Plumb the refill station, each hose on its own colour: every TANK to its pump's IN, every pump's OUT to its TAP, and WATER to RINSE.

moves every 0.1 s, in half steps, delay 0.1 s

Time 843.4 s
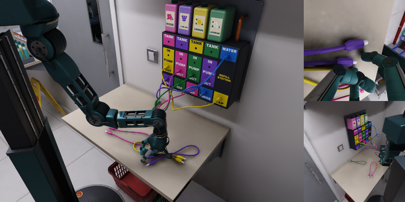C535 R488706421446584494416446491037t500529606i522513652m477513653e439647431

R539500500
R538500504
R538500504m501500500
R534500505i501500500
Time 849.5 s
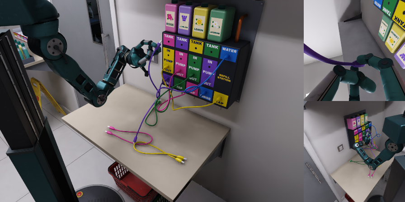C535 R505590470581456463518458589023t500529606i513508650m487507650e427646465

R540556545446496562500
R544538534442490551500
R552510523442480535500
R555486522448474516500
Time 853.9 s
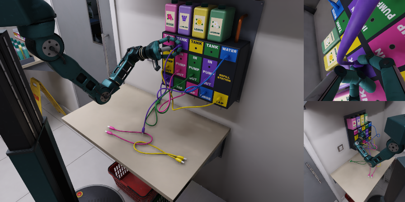C535 R530593492598481504502531595022t500529606i515508649m489506648e434642467

hold
hold
hold
R514512519505494495500
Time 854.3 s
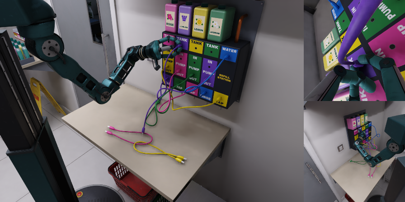C535 R530593492598482504502531595023t500529606i515509649m489506647e435642467

R505510505513494488500
R500508498510498490500
R497504495
R497502495
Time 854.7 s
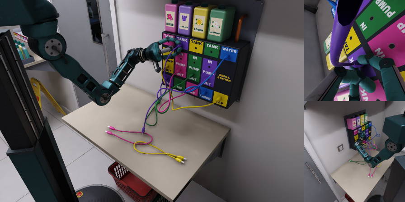C535 R529594492597476505502525597023t500529606i514508649m488507649e433644465

R497500495
hold
R499500496
Ri495497496m504498496
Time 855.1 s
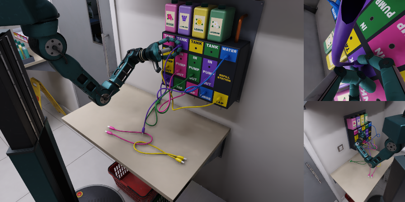C535 R529594491597476505501525597023t500529606i514508650m488507649e433644465

Ri512507498m489506497
Ri511506497
R498500498i511506497m489506497
R498500502i505503502m492505503
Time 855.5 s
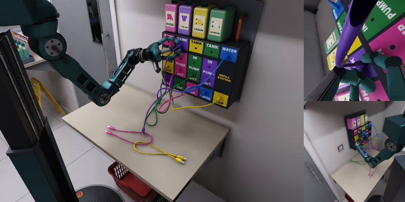C535 R529594490597476505502525597038t500529606i524514647m479512645e433644464

Ri499500504m498501505
Ri496498505m502499505
Rm503498503
Rm502499502
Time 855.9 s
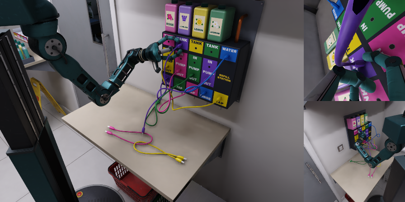C535 R529594491597476505502525597039t500529606i524514651m476514651e433644464

hold
hold
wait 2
R485504503
R466508507502500498500
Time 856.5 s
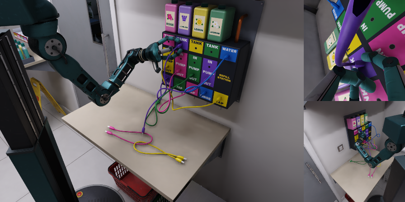C535 R529594491597476505502525597037t500529606i522513652m477513652e432644464

R431510508508498500500
R405514503516494501500
R400532489536484505500
R416550474557476510500
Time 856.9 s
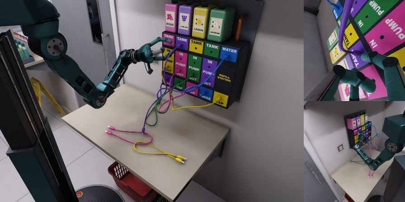C535 R514597492597476506498517599037t500529606i522513652m477513652e422649460

R440564465570476515500
R461572463574478520500
R475578464573484522500
R477582464573490523500
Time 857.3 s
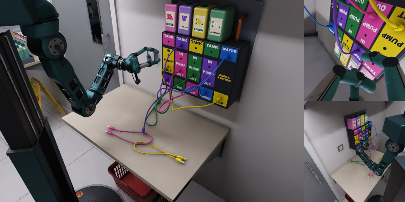C535 R502610485598483512483467593037t500529606i522513652m477513652e412653449

R475582462572496527500
R474582460573500530500
R472582457571508531500
R472584457571514533500
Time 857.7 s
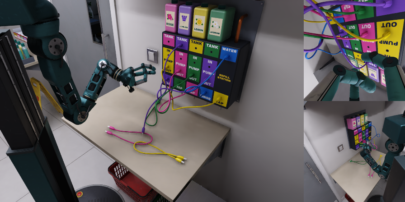C535 R497628477600496508492423563037t500529606i522513652m477513652e406655439

R470580459568518537500
R468578458566522536500
R465572460564528538500
R467568462562532537500
